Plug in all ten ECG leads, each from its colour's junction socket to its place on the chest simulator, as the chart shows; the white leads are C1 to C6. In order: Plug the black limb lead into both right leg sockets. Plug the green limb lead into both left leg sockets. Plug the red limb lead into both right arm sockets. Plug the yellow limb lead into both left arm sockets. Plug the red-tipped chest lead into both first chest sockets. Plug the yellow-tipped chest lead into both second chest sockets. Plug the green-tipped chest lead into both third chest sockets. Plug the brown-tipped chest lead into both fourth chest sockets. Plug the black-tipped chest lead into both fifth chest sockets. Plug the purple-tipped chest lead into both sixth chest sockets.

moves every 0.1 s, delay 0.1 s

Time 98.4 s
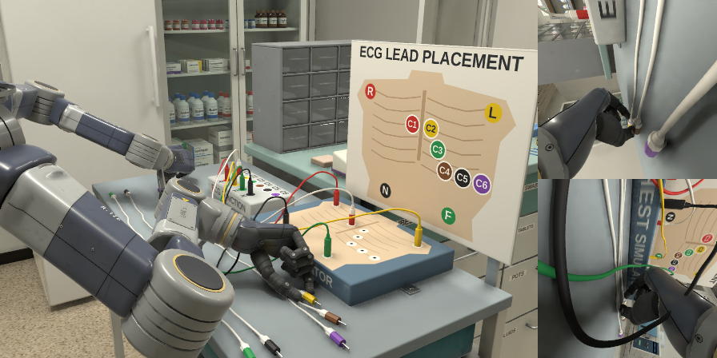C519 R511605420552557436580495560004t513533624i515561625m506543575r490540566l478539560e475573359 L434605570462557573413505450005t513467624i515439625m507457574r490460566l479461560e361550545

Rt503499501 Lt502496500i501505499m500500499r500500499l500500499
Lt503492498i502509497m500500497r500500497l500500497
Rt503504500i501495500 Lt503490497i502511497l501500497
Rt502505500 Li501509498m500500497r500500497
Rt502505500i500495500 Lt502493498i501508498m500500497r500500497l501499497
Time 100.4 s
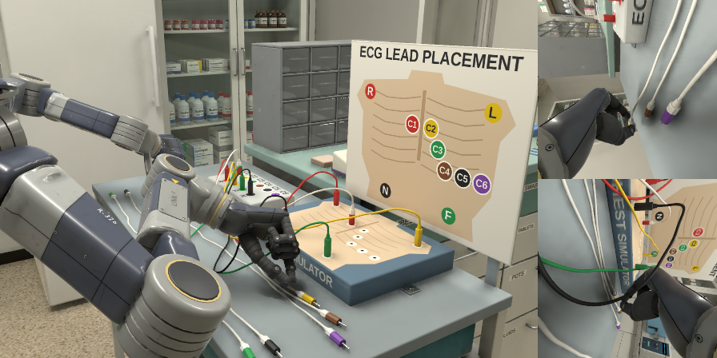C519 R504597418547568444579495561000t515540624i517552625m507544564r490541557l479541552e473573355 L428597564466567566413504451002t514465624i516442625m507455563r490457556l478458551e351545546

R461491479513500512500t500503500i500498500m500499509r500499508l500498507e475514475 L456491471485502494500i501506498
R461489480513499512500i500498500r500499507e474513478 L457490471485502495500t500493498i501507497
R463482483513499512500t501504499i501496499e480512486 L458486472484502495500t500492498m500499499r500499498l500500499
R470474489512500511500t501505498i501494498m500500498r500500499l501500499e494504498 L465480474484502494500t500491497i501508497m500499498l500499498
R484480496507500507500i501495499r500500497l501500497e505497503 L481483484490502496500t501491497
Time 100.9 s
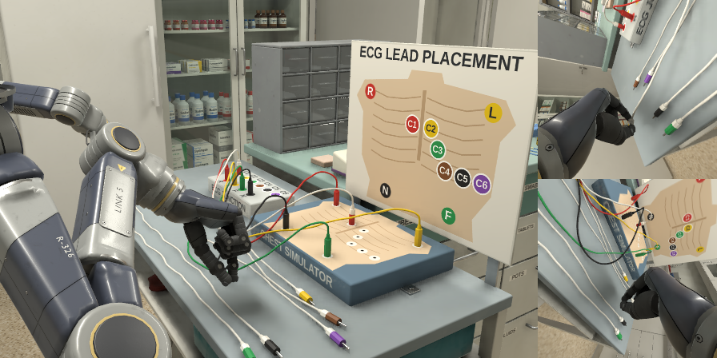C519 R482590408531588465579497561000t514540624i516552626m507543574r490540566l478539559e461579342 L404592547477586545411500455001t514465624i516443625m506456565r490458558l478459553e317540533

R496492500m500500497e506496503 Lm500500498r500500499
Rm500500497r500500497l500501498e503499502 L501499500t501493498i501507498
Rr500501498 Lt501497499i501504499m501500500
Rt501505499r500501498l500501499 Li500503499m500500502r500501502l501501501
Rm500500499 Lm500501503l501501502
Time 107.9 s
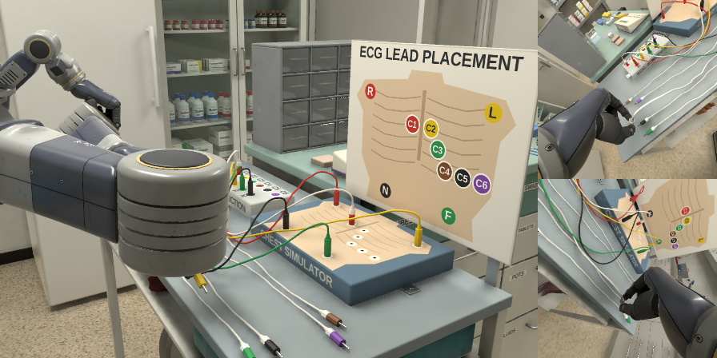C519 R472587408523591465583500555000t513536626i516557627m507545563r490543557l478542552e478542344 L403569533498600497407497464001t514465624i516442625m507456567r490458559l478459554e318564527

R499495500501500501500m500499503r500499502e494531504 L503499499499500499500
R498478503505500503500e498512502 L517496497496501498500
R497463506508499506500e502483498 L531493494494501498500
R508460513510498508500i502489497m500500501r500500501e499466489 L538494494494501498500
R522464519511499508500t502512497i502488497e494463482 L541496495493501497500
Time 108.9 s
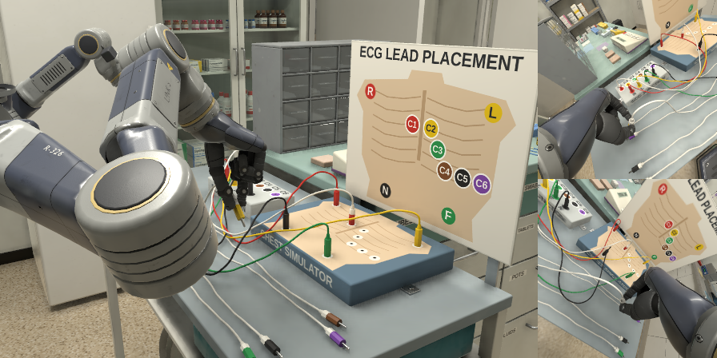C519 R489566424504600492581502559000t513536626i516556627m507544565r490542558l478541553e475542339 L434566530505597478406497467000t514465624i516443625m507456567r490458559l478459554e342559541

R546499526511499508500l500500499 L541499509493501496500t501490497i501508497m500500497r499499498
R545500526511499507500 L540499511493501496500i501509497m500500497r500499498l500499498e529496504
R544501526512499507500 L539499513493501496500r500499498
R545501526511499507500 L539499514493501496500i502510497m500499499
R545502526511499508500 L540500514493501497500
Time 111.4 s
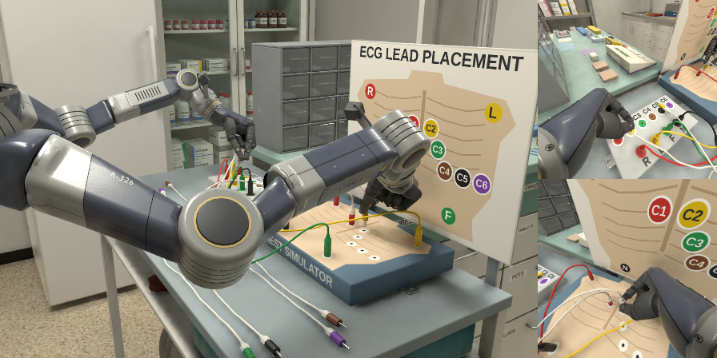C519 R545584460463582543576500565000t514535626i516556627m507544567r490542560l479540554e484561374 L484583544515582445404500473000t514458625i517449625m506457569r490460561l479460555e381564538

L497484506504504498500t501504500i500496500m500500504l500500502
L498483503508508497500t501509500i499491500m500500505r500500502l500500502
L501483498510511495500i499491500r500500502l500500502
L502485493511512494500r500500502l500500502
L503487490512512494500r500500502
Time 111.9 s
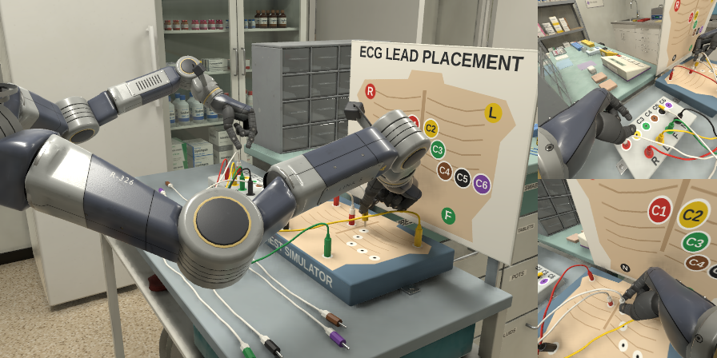C519 R545584460463582543576500565000t514535626i516556627m507544567r490542560l479540554e484561374 L484576546514587453401509487003t515466625i516440625m506457574r490460563l479460558e383560539

L504489487512512494500r500500502l500500501
L505491486511511495500
L505493486511511495500l500501501
L504494485512512494500
L504495484512512494500e504498499
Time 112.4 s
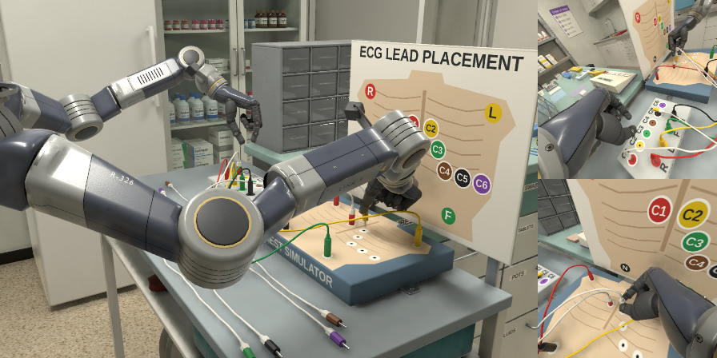C519 R545584460463582543576500565000t514535626i516556627m507544567r490542560l479540554e484561374 L487571540515594471403519513004t515467624i516439625m506457574r490460566l478461559e385558539

L504496484511512494500e504496500
L504497485511512495500e506498498
L505498485511512495500e507499497
L505499484511512494500
L504499484512512494500
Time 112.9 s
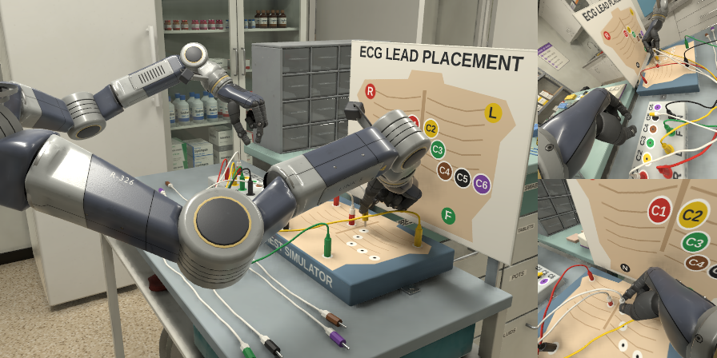C519 R545584460463582543576500565000t514535626i516556627m507544567r490542560l479540554e484561374 L490570532520597488411523539005t515467625i516439625m506457574r490460566l478461560e387557539

L504500484512511494500
L504501485511511494500
L504502485511512495500
L504504485511512495500
L503505486512512494500
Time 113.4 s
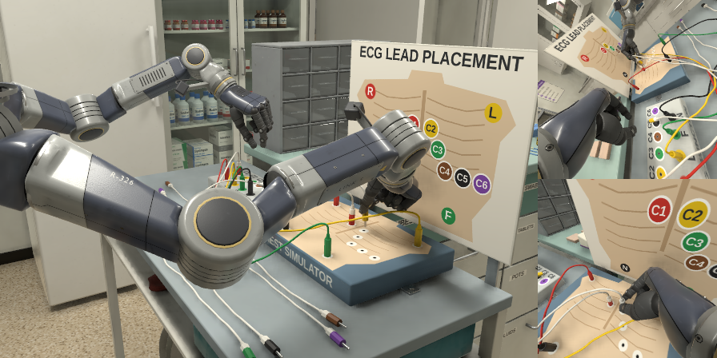C519 R545584460463582543576500565000t514535626i516556627m507544567r490542560l479540554e484561374 L493571524530595504425521563005t515467625i516439625m506457574r490460566l478461560e390558537

L503507487512512494500
L502510488511512495500
L501512490511511495500
L501513492511511494500e498505499
L500513494511512494500e498505499
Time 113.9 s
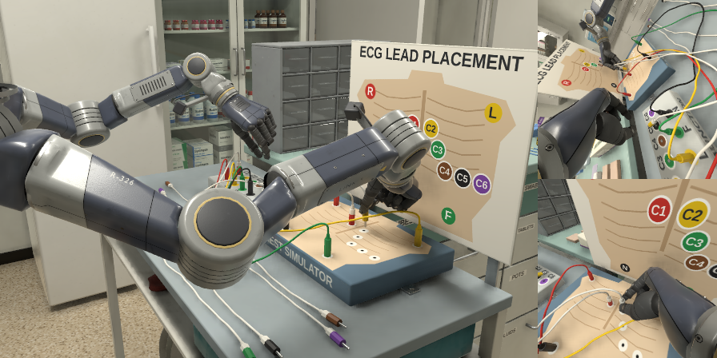C519 R545584460463582543576500565000t514535626i516556627m507544567r490542560l479540554e484561374 L496576518542589517443511582005t515467625i516439625m506457574r490460566l478461560e391561536

L499514496512512495500
L499515497511511495500
L499517498506507497500
L498516499503503498500
L499509500501501499500
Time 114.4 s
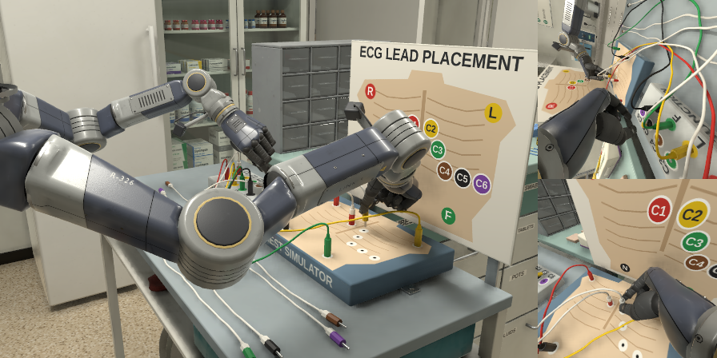C519 R545584460463582543576500565000t514535626i516556627m507544567r490542560l479540554e484561374 L496585517553582523460500592005t515467625i516439625m506457574r490460566l478461560e389565535

L499502500
hold
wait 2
L499505500500499500500
L498510500
L498512500500499500500
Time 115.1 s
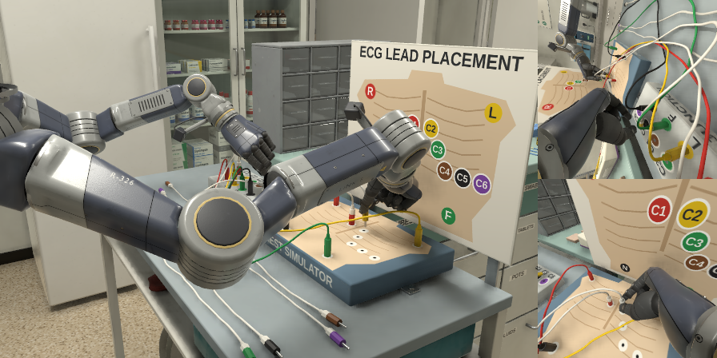C519 R545584460463582543576500565000t514535626i516556627m507544567r490542560l479540554e484561374 L496587517553581523460500592005t515467625i516439625m506457574r490460566l478461560e388567534

L499511500
L499508500
L499506499
hold
L499501500
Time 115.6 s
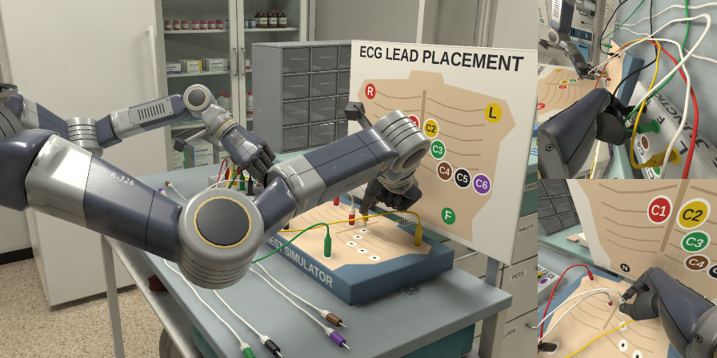C519 R545584460463582543576500565000t514535626i516556627m507544567r490542560l479540554e484561374 L496592517553581524459500591005t515467625i516439625m506457574r490460566l478461560e387570533

hold
hold
hold
Lt499495500i500505500
hold
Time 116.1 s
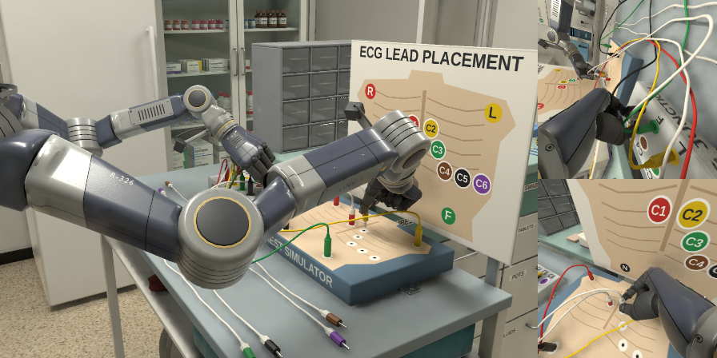C519 R545584460463582543576500565000t514535626i516556627m507544567r490542560l479540554e484561374 L496593517553582524459500591004t515467624i516439625m506457574r490460566l478461560e387570533

Lt500495500i501505500
Lt501495499i501505499
Lt501490497i501510497m500500498r500500498l501499498
Lt502487496i502513496m500500497r500500497
Lm500500497l501499497
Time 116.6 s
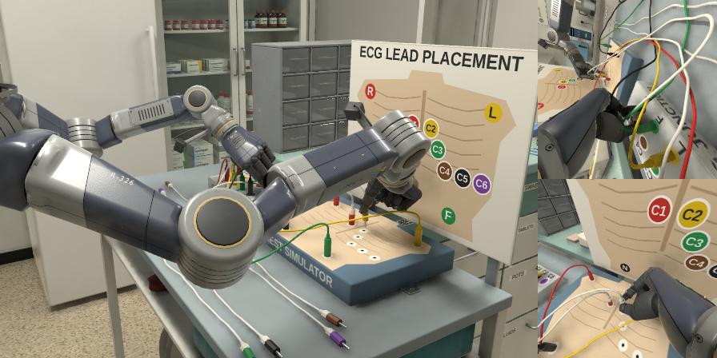C519 R545584460463582543576500565000t514535626i516556627m507544567r490542560l479540554e484561374 L496593517553582524459500591000t515464625i516442626m506457574r490460565l479461559e387570533

Lm500500497r500500497
Lm500500497r500500497l500500498
Lm500500497r500500497l500500498
hold
L498496499t501487496m500500497r500499497l500499498
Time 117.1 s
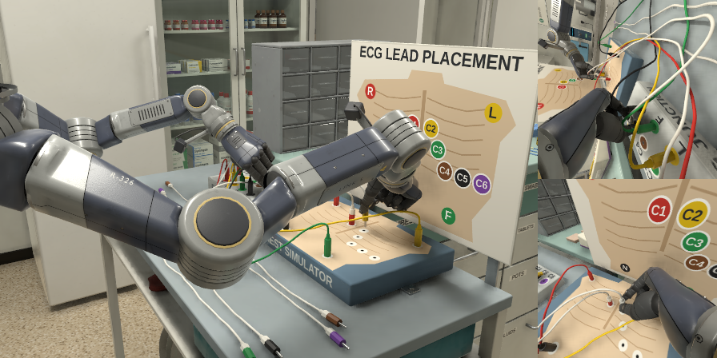C519 R545584460463582543576500565000t514535626i516556627m507544567r490542560l479540554e484561374 L496593517553581524459500591000t515464625i516442626m507457569r490460561l479460555e387570533

L498487500
L498479500499498500500m500500497r500499497l500499498e503488505
L498476500495495502500e505485505
L498476501492491504500m500499498r500499498l500499498
L499479500490489505500
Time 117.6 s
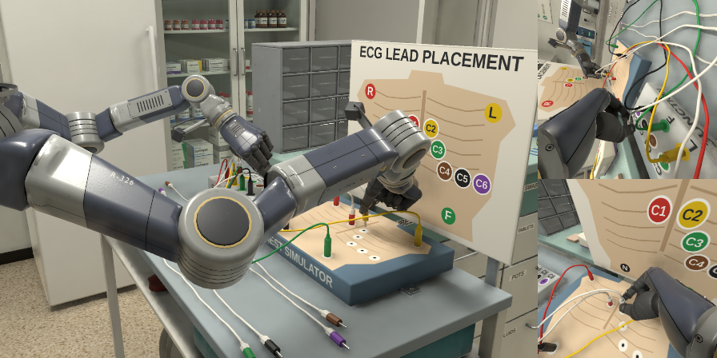C519 R545584460463582543576500565000t514535626i516556627m507544567r490542560l479540554e484561374 L496585517551583523455502590000t514464625i516442626m507456565r490459557l478459552e388566534

L500481501488488505500
L499482503487488506500m500499499r499498499
L498483505488488506500
L497483507488487506500
L496485509488487506500
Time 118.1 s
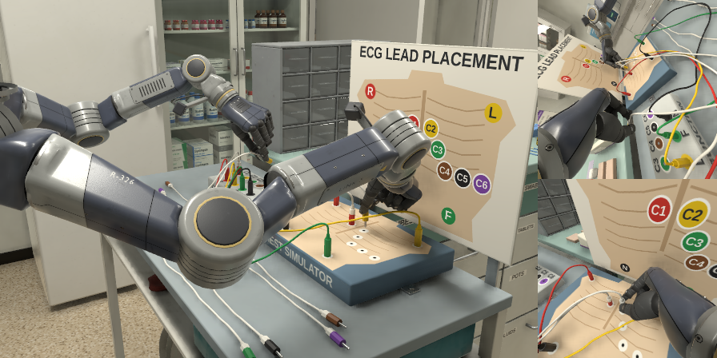C519 R545584460463582543576500565000t514535626i516556627m507544567r490542560l479540554e484561374 L495575518537592513436515575000t514464625i516442626m507455563r490457555l478458551e390561536

L496486511488488505500
L495489513488488505500e499492504
L494491515488487506500
L494493516488487506500
L494495516488488505500
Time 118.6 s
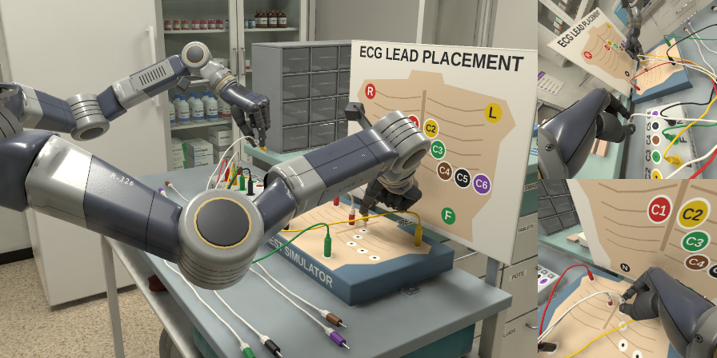C519 R545584460463582543576500565000t514535626i516556627m507544567r490542560l479540554e484561374 L492569525525597499418522553000t514464625i516442626m507455563r490457555l478458551e390557538

L494496517488488505500
L494497517488487506500
L494498517488487506500
L494499517488488506500
L494500517488488506500
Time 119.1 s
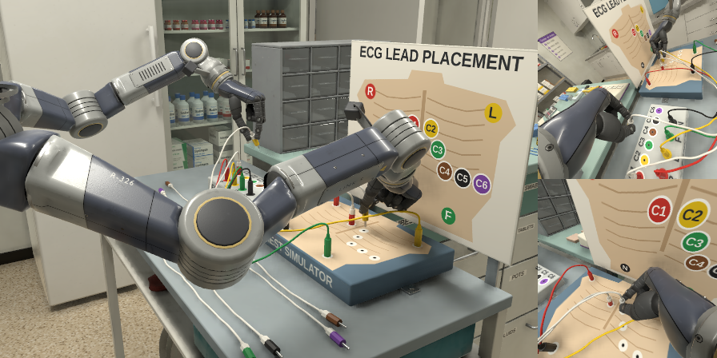C519 R545584460463582543576500565000t514535626i516556627m507544567r490542560l479540554e484561374 L489567533517597480406522526000t514464625i516442626m507455563r490457555l478458551e388556539

L494501517488487505500
L493504516488487505500e496499502
L493508514488488506500e496500501
L494511512488488506500e497503500
L494514509488488506500
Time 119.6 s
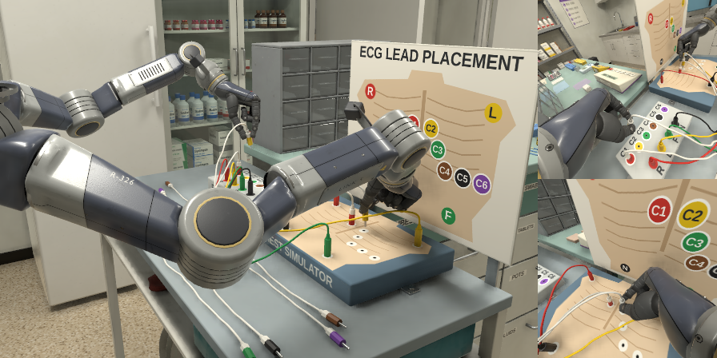C519 R545584460463582543576500565000t514535626i516556627m507544567r490542560l479540554e484561374 L486569542513591461401514498000t514464625i516442626m507455563r490457555l478458551e386556540

L495515505488488506500
L496517503489488505500
L496520501491490504500
L496522499
L497519498499499501500
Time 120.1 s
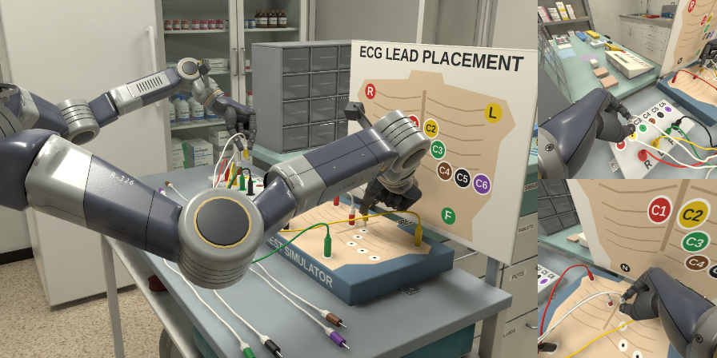C519 R545584460463582543576500565000t514535626i516556627m507544567r490542560l479540554e484561374 L484578545515582445403500474000t514464625i516442626m507455563r490457555l478458551e383561539

L498510498
L499502499
hold
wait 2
R499501498503500502500 L500503499499500499500
R499503497505500504500 L500506499
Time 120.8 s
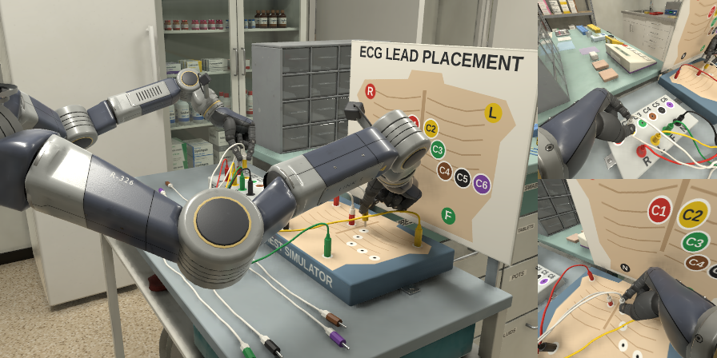C519 R545584460463582543576500565000t514535626i516556627m507544567r490542560l479540554e484561374 L484584544515582445404499474000t514464625i516442626m507455563r490457555l478458551e382564538

R499504498504500503500 L500506499499500499500
R499504499 L500504499
R499504500 L499504499
R498503500 L499504499
R498502499 L499503499
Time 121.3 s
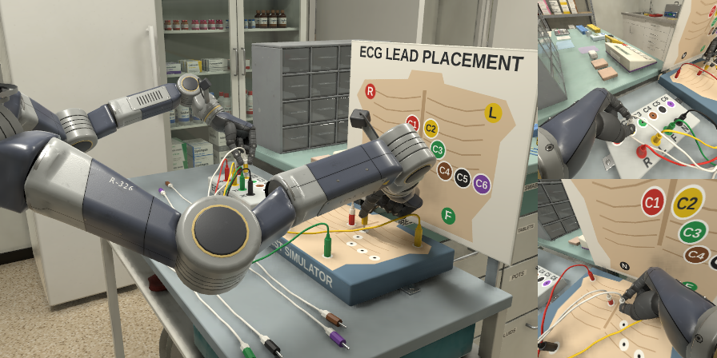C519 R545586459460578547576500565000t514535626i516556627m507544567r490542560l479540554e483563375 L484587544516581443404500474000t514464625i516442626m507455563r490457555l478458551e382566537

R499501499
L499501500
R499501500 L499501500
hold
hold
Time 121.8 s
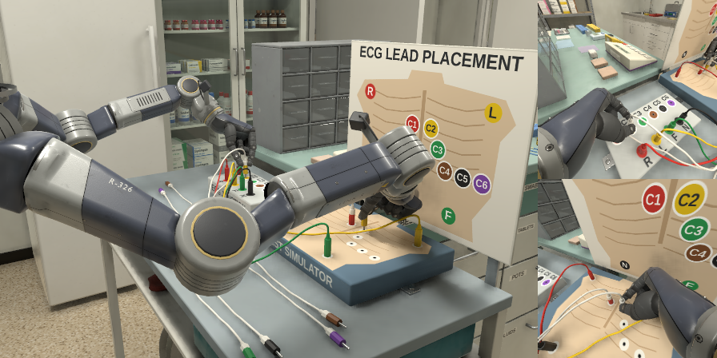C519 R545587459460578547576500565000t514535626i516556627m507544567r490542560l479540554e483564375 L484587544516581443404500474000t515464625i516442626m507455563r490457555l478458551e382567537

Rt502513497i501489497
Rt502514496i501487496m500500499r500500499l500500499
Rt502517495i502485495m500500498r499500498 Lt502485495i502515494
Rt503522492i504480492r499501498l500501498 Lt502481493i503519492
Rt503524491i504478491m500501498r500501498 L499501499i503519492
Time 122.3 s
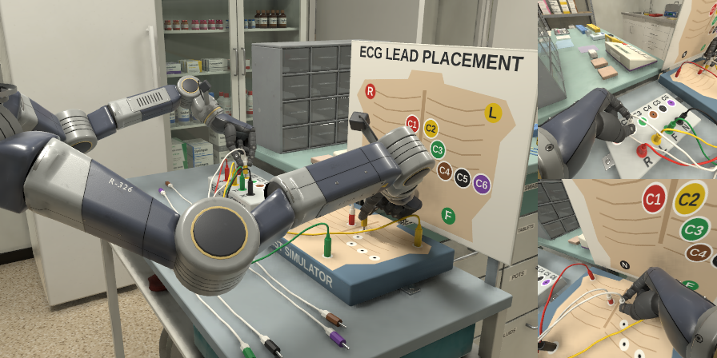C519 R545587459460578547576500565000t513535626i516556627m507544566r490542559l479540554e483564375 L484587544516581443404500474000t515464625i516443626m507455563r490457555l478458551e382567537

R499502499m500501498r500501498l500501498 L499502499t502480493
R499503499 L499503500i502519492
R499504500t504523492m500500498 L499504500
R499505500 L500505499
R499505500 L500505499
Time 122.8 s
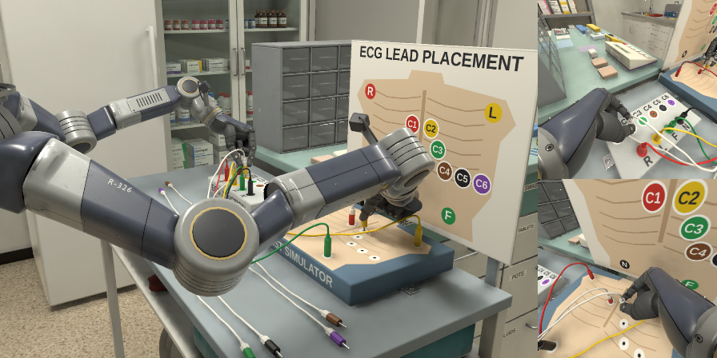C519 R545587459460578547576499565000t513537625i517556627m507545564r490543556l478542551e483564375 L484588544516581443404501474000t515464625i516443626m507455563r490457555l478458551e382567537

R499505500 L500505500
L499504500
R499503500
hold
hold
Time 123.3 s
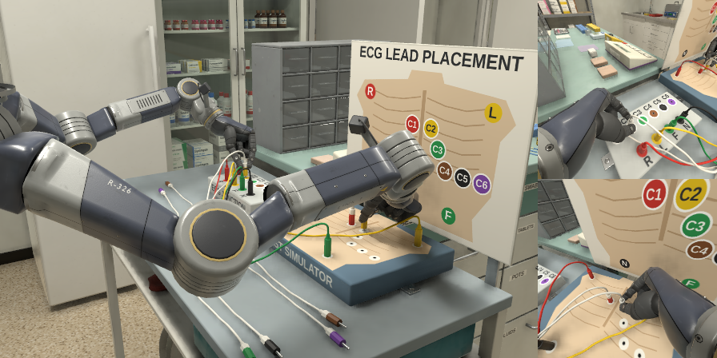C519 R545588459460578547576499565000t513537625i517556627m507545563r490543556l478542551e482564375 L484589544516581443404501474000t515464625i516443626m507455563r490457555l478458551e382568536

R499501500 L499500500e500496502
R499498500t503518494i502483494m500499502r500500501l500500501 L499498499t501485495i502514495m500501502r500501502l501501501
R498496501499500500500t502506497i500495497m500498507r500500504l501499504 L500495499t501495498i501505498m500500504r500501504l501502505
R497493501498500498500t502497499i499504499m499500508r500499506l500499505 L499492499501500500500t501502499i500497499m500503508r501503507
R496490501497500497500t503496499i500505499m499500508r500499504l500499503 L499489498t501503499i500496499m500501508r500501505
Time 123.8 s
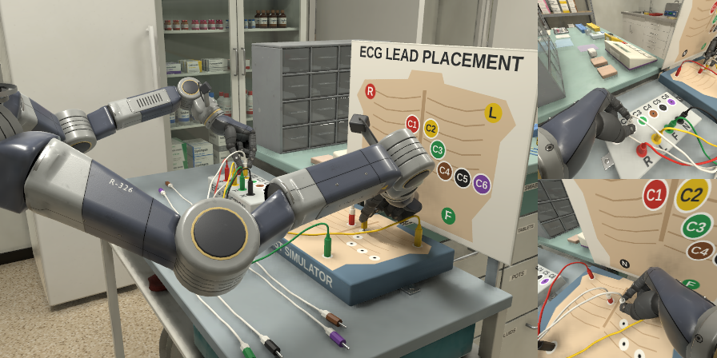C519 R545588459460579547576500565000t513536625i516556627m507544565r490543558l478541553e483564375 L484588544515581443404500474000t514464625i516442626m507455565r490458558l479459553e381567537

R496489501497500497500i500505499r500499503l500500502 L499488497501500500500t500503500l500500502
R496493501m500500503r500500502l500500502 L499492498t500502500m500500502r500500502l500500502
Rt500499500i500501500r500500502 Lt500501500m499500502r500500502
Rm500500501r500500502 Lr500500502l500500502
Rl501500501 Lr500500502
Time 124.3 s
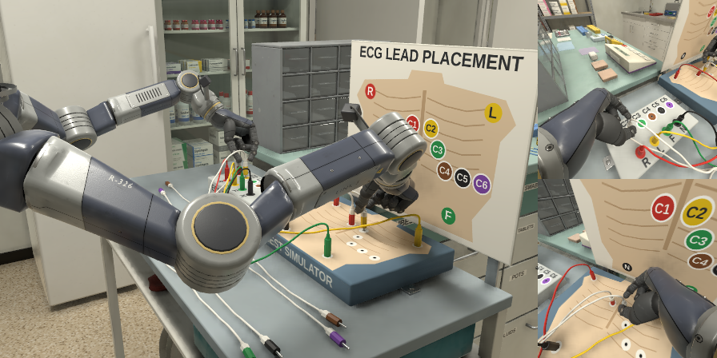C519 R544585460463582543576500565005t516532624i516561625m506544574r490542564l478540557e483562374 L484584544515582445404500474005t515468624i516439625m506457573r490459564l478460558e382565538

Rr500499501
Rr500499501 Ll501501501
Rl500499501
hold
Rt500504500i500496500 Lt500497500i500502500
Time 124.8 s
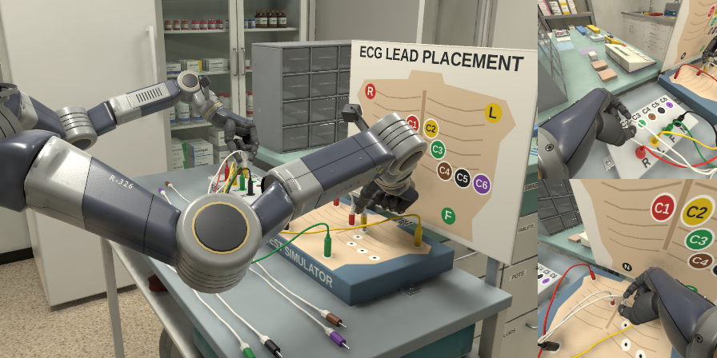C519 R544585460463582544576500565005t515532624i516561625m506544574r490540565l479540559e483562374 L484584544515582444404500474005t515468624i516439625m506457574r490459566l479461560e382565538

R499499500t500505500 L498499500t500496500i500503500
R498499501t500505500i500495500 L497498500t500496500
Rt500503499i500496499l501500500 Lt500496500i500503500
Rt500509497i501490497m500500498r500500498l501500499 Lt500499500
R499500499t500502499i501498499m500499500r500500501l501500500 L499500499t500496499i500504499m500500499l500500499
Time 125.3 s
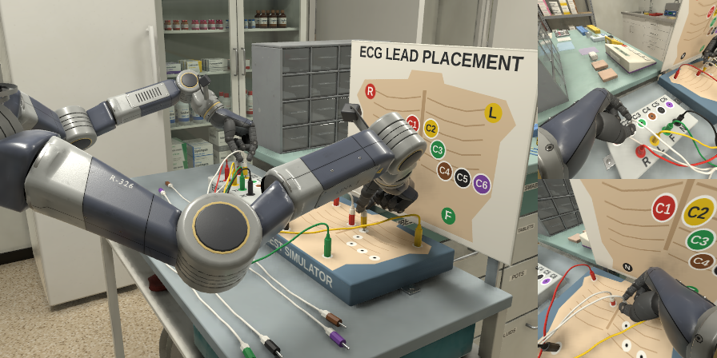C519 R543585461463582544576500565000t515537624i516556625m506544574r490540566l478539559e483562374 L484584544515582444404500474000t515464624i516442625m506457574r490459566l479461560e381565538

R499501499t500507498i501493498m500500499r500500499l500500499 L499501499t500499500i500502500m501500500l499500500
R500503499t501514495i502487495m500500497r500500497l500500497 L499503500t500496499i500504499l500500499
R500505499t502518493i503482492m500500497r500500497 L499505500t501488496i502511496m500500497r500500498l500499498
R500508498t501517494i503484493m500500497r500500497 L500508500t502481492i503518492r500500497l501499497
R500511498t501515494i503485494m500500497r500500497l501501498 L500510500t502482493i503516493m500500497
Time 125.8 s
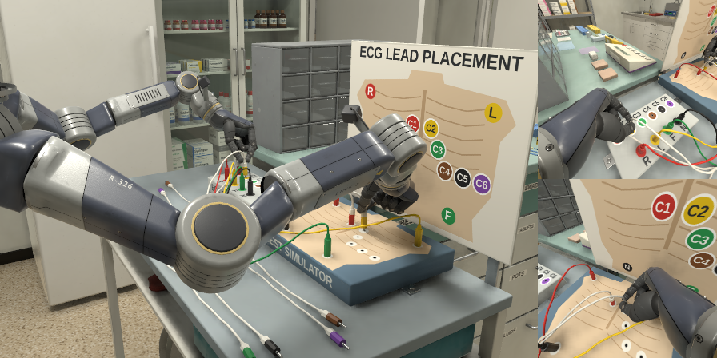C519 R544585460463582544576499565000t516539624i516554625m506544571r490540563l479539556e483563374 L484585544515582444404500474000t515461624i516445625m507457573r490459565l479461558e381565537

R500513498i503486494m500500497l501501498 L500511500i503516493m500500497r500500497l501499498
R500514499i502486494m500500497r500500497l501501498 L501513499m500500497r500500497l500500498
R500515499t500514495m500500497r500501497l500500498 L501514499m500500497l500500498
R499516499t500515495i501485494m500500497l500500498 L500515499t499486495i502512495m500500497r500500497l500500498
Rt500517494i502484493m500500497r500501498 Lt498492497i501507498m500500497l500499498
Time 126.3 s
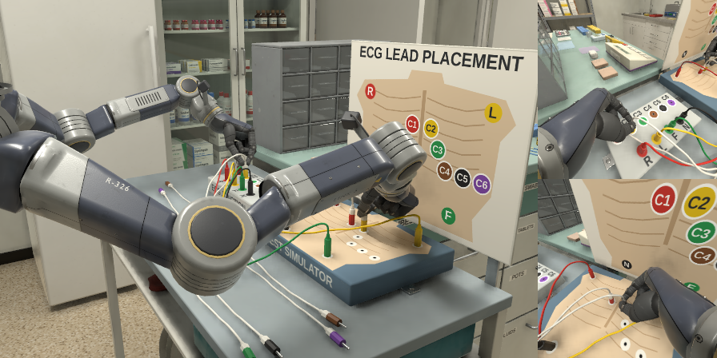C519 R544587460463582545576499565000t517539623i517554625m506544567r490540559l479541553e483564375 L484588544517581444404501473000t518460624i516446624m506456568r490459561l479460555e382567537

Rl500501499 Lt498495498i501503499r500499499
Rt500516494m500501498r499501499l500501499 Lm500500501r500499501l500500501
Ri503485494
R499511499t500515494 L500509498t498495499i500504499m500500502r500500502
R499504499t499510496i502490496m500500502r500500501l500500501 L500503498t497498500i499502500m500500502l500500502
R499495499t497501499i499500499m500497505r500499506l501497503 L499495499t497503501i499497501m500499503r499500503l501501504
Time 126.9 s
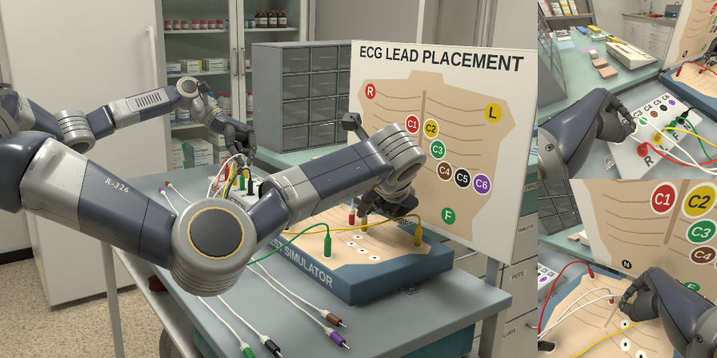C519 R544588460463581545576498565000t518539624i518554625m506545563r490542557l478541551e483564375 L484588544517581444404501473000t518461623i517445624m506456567r490459560l478459554e382567537

R502486495t497495501i498506501m500499509r500499505l501497506e504489497 L497486503501501501500t498506501i499494501m500499504r499499503l500501504
R503477488499500499500t498494501i498507501l500499506 L492478508502500501500t498506500i499494501r500500503l500501503
R498469480494501495500m500501505r500500502 L485470508508499502500m500500502r500500502e491480510
R491467475488501491500r500500502l500500503 L479468504514498505500i500499500m500500502
R483472473486502489500t500499500m500500502r500500502 L473472498517497506500r500501501l501500501
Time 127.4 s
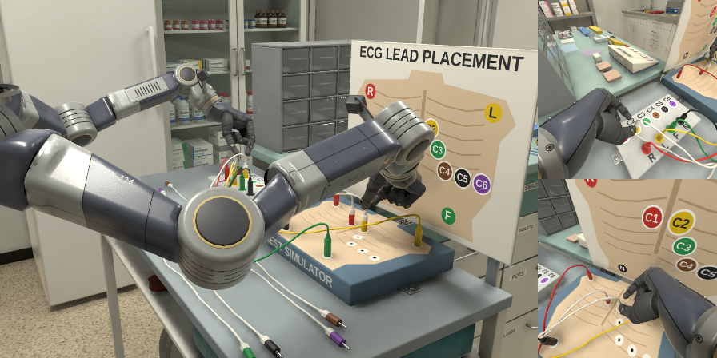C519 R545579455465585541576500565004t515533624i515561626m506544572r490541562l478539558e484559371 L481580547514585449404500473005t515467624i515439626m507455572r490459564l478461559e380561540

R476480472486502489500r500500502 L469479492517497506500m500501501
R472488470485502489500r500500502e494491470 L466487489517497507500m500501501r500501501
R471495469485502490500e492491470 L464494489517497507500
R471500469485501490500e491493473 L463499489516498507500
R470503469485501490500e490494474 L463502489516498507500e475491503
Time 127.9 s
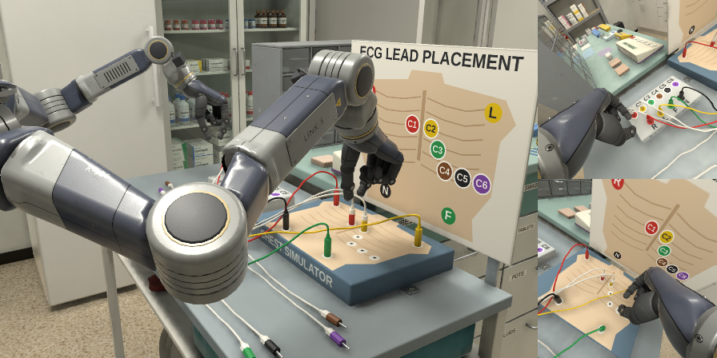C519 R533570438487598516579501561006t515532624i515562626m506544574r490541565l478539560e481553354 L464570545505598480406498467005t515468624i516439625m507456574r490460566l479461560e366554544

R470504469485502490500e489494475 L463504489516497507500e476490502
R471504469486502490500e489493477 L463504488516497507500e478491501
R471505469486502490500e489493479 L463505488517498507500e480491500
R471506469485502489500e489492481 L463505489517498507500e483490499
R471505469485501489500e489491483 L463505489516497507500e484489499
